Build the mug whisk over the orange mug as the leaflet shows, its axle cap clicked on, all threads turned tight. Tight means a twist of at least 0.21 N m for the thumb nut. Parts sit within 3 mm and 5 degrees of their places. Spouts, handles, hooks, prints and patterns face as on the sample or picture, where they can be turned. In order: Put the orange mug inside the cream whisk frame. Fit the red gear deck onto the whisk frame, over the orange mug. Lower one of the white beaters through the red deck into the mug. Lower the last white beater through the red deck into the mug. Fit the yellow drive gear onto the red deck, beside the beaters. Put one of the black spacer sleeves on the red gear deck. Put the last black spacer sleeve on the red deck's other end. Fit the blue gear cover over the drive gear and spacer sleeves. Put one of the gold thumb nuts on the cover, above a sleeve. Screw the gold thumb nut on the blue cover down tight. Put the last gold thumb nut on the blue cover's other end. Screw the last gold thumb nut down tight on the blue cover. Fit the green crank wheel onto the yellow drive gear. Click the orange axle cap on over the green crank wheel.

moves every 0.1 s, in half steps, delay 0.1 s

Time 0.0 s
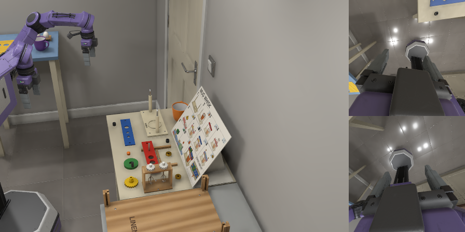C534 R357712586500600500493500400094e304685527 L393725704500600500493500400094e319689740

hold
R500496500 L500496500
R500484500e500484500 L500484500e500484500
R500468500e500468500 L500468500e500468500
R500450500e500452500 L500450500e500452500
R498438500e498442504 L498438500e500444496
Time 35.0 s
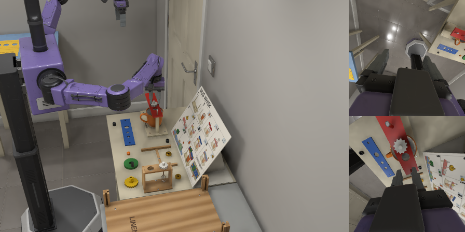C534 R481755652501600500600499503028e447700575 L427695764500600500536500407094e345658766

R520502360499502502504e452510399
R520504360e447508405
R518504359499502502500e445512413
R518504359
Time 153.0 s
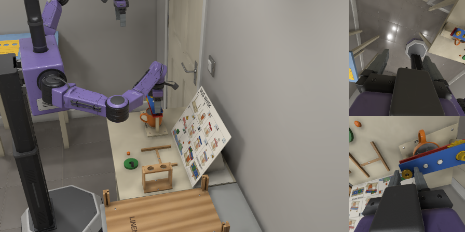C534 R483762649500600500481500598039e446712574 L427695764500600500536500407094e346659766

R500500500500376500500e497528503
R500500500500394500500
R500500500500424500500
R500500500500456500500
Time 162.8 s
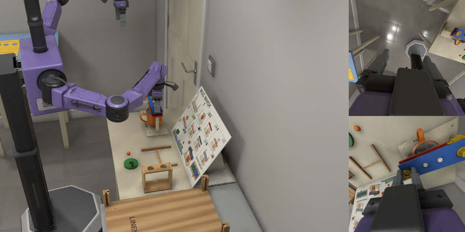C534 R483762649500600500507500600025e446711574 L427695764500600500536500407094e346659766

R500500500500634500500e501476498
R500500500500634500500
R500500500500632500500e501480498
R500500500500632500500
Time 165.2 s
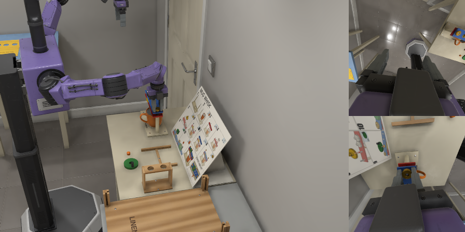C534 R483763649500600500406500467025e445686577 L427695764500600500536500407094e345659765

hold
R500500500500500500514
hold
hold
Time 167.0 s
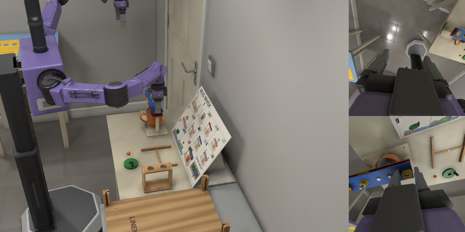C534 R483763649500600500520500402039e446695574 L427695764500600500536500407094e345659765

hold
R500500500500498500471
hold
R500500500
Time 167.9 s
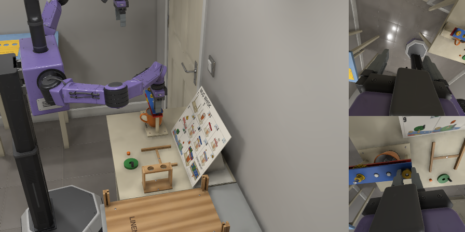C534 R483763649500600500527500404025e446695575 L427695764500600500536500407094e345659765

R500500500500584500500
R500500500500596500500e499482506
R500500500500598500500
R500500500500588500500
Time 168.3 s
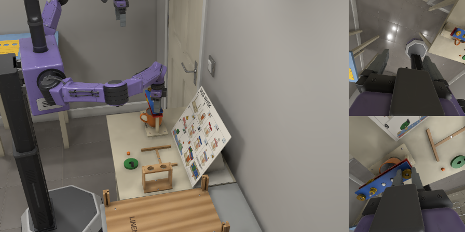C534 R483763649500600500480500402025e446693575 L427695764500600500536500407094e345659765

R500500500500572500500
R500500500500546500500
hold
R500500500500510500500
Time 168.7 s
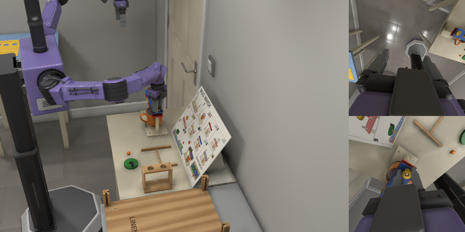C534 R483763649500600500445500416025e446690576 L427695764500600500536500407094e345659765

hold
hold
hold
R500500500500504500515
hold
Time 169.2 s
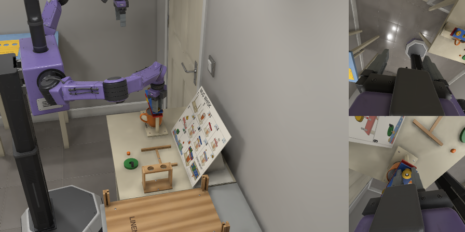C534 R483763649500600500444500417025e446690576 L427695764500600500536500407094e345659765

hold
hold
R500494500
R500484500
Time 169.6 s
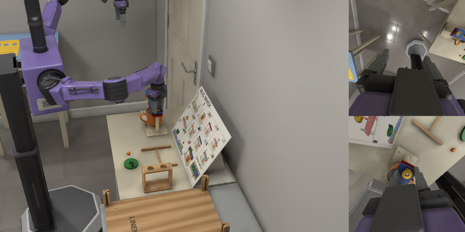C534 R483763649500600500443500418040e446689576 L427695764500600500536500407094e345659765

R495466491500498500503e493492486
R488450477e487484472
R478454452500496500507e478486448
R467478428500494500500e469498424
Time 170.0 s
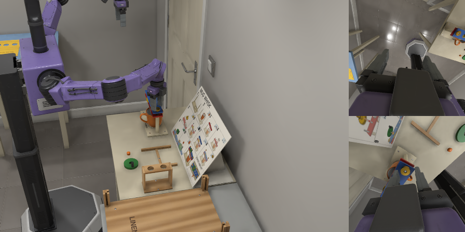C534 R482757647500600500443500418051e445688574 L427695764500600500536500407094e345659765

R457508408500492500507e461516407
R450530393500490500500e451530396
R446540387499488502508e444538397
R445544385499488502500e433544397
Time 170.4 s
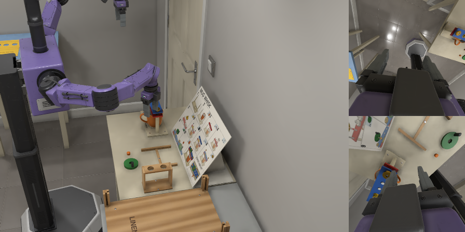C534 R475758632501600501447501415066e439689560 L427695764500600500536500407094e345659765

R445544385499488502508e424552401
R445544385497490501500
R445544385498490499507
R445546385500490500500
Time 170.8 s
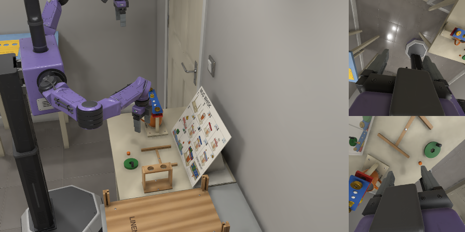C534 R466765612500600500453500412081e426697542 L427695764500600500536500407094e345659765

R447556390499490502506
R452570399499490502500
R460584418497492501500
R473592444
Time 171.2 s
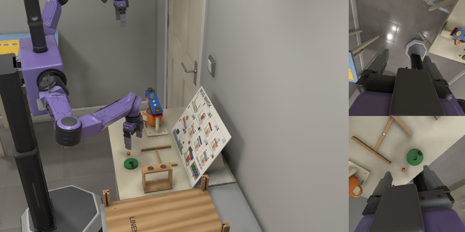C534 R458775594500600501458501409086e408707530 L427695764500600500536500407094e345659765

R484584468
R493566486
R498540495500498500500
hold
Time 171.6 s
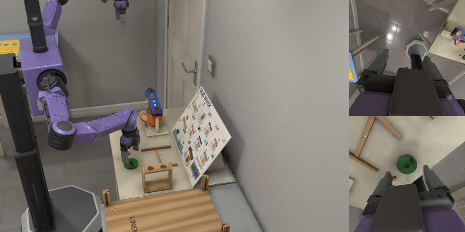C534 R455788589500600500460500409086e402710528 L427695764500600500536500407094e345659765

R500506500
hold
hold
hold
R500510500
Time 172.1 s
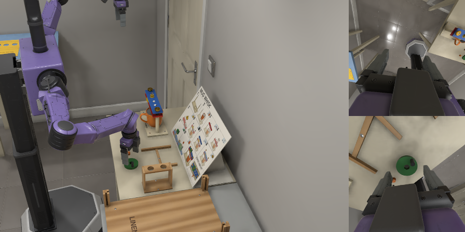C534 R455790589500600500460500408086e402710528 L427695764500600500536500407094e345659765

R500522500
R498538499
R498548499
R500546500
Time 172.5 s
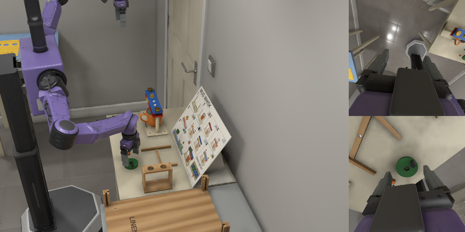C534 R455793589500600500460500408086e404710528 L427695764500600500536500407094e345659765

R500538500
R500524500
hold
hold
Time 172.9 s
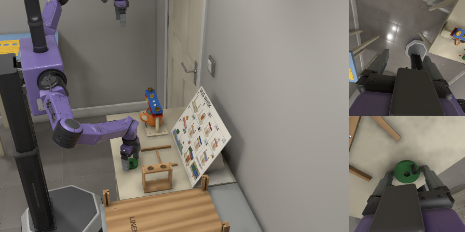C534 R455800589500600500460500408086e407709529 L427695764500600500536500407094e345659765

R500500500500500500466
hold
hold
hold
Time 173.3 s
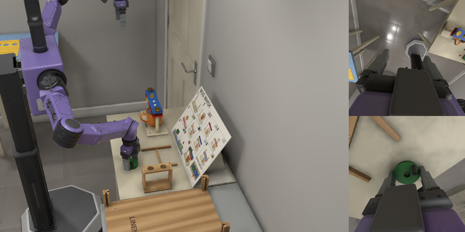C534 R455800588500600500460500408067e407709530 L427695764500600500536500407094e345659765

R500498500
R500486500
R501470503
R502438505
R501412512
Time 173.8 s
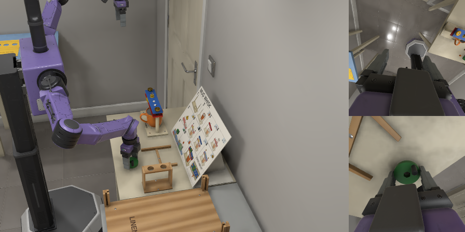C534 R455797589500600500460500408067e406709529 L427695764500600500536500407094e345659765

R506392531500502500500
R510388555501502498500
R517400587499502497500
R522420611500502496500
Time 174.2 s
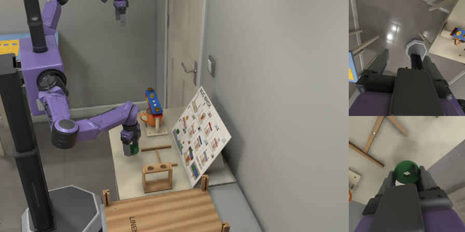C534 R456780594501600501459501409067e405709528 L427695764500600500536500407094e345659765

R528438627500504496500
R527450633502504495500
R528454636504504495500
R528456636505504494500e591446599
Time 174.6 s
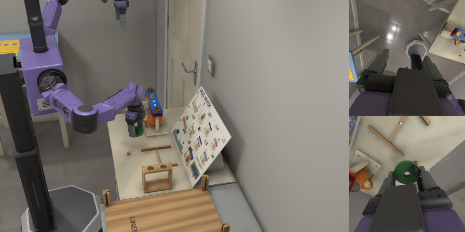C534 R461769615504600500458501409067e422700538 L427695764500600500536500407094e345659765

R528456636503504493500e582450608
R527458638503504493500e572456612
R527458638e562458619
R529458639504504495500e552464618
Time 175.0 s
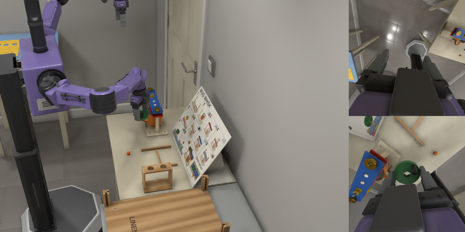C534 R466762638507600501456504411067e437691556 L427695764500600500536500407094e345659765

R529458639505504494500
R528458636505504494500
R528460631503504493500e522476620
R527462624e514484614
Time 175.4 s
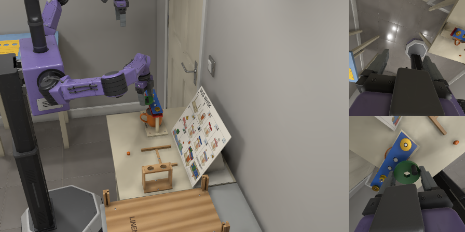C534 R470755661510599502454507412067e445684577 L427695764500600500536500407094e345659765

R523478607502502495500e509496601
R519496588504502495500e506504584
R514516557e504512553
R509526528e505516528
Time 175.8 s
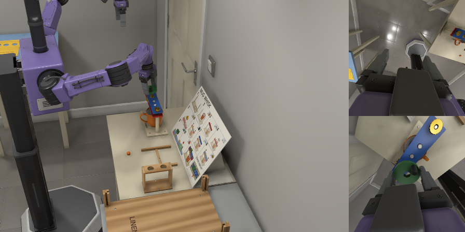C534 R474751679512599503453509412067e446682595 L427695764500600500536500407094e345659765

R505524509e504514511
hold
hold
hold
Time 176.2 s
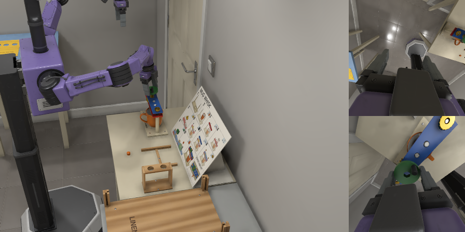C534 R474755681513599504452510413067e447685599 L427695764500600500536500407094e345659765

hold
R500508500
R500516500
R500522500
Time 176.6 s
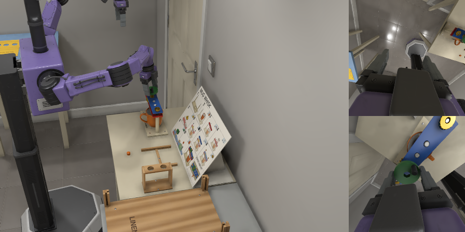C534 R474755681513599504452510413067e447685599 L427695764500600500536500407094e345659765

R500522500
R500520500
R500518500
R498512504
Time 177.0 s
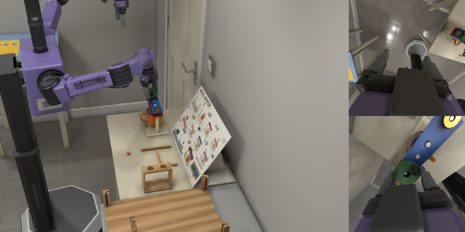C534 R474759681513599504452510413067e447686600 L427695764500600500536500407094e345659765

R497506507
R498504508
R504502506
R507502503498500504500
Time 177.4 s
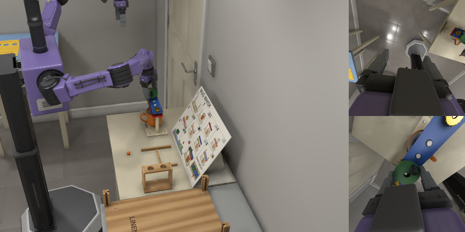C534 R474760682513599504452510413067e447686601 L427695764500600500536500407094e345659765

R508504502498500510500
R504504500496500518500e505520513
R503504499494500523500
R501502498495500520500
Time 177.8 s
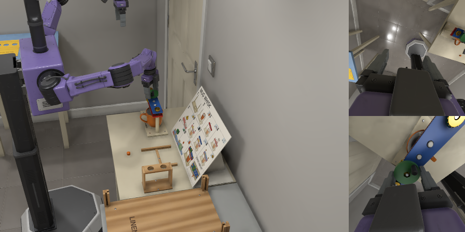C534 R475761682506600502452505412067e448688602 L427695764500600500536500407094e345659765

R498506499498500510500
R498510499499504502500
R498512499500506500500
R498510499500506500500
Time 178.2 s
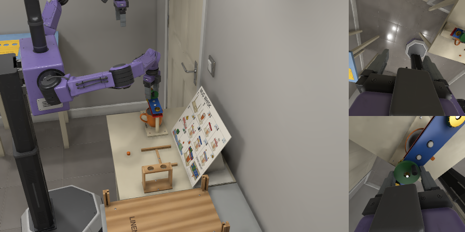C534 R475762682500600500451500413067e448690604 L427695764500600500536500407094e345659765

R500506500500504500500
R500502500
hold
hold
R500500500500500500517
